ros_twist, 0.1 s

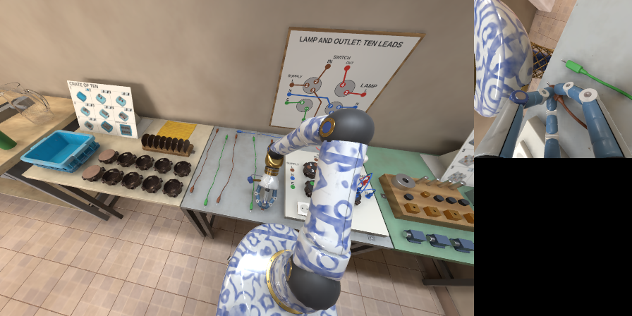R 304 105 35, -66 5 -75, 74 -7 -66, 4, tips 0 -5 144, 12 4 145, -11 4 145. Base. Head 12 52. Camera 14 166 716, 61 12 -78, 20 -98 0

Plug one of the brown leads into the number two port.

twist: {linear: {x: 0.092, y: -0.002, z: 0.181}, angular: {x: 0.15, y: -0.51, z: 0.17}}
gripper: {position: 0.010}
thumb: {thumb_x: 0.000, thumb_y: -0.007, thumb_z: 0.014}
index: {index_x: 0.000, index_y: 0.000, index_z: 0.000}
middle: {middle_x: 0.001, middle_y: 0.005, middle_z: 0.010}
cmd_vel: {linear: {x: 0.000, y: 0.000}, angular: {z: 0.00}}
head: {pan: 0.00, tilt: 0.00}
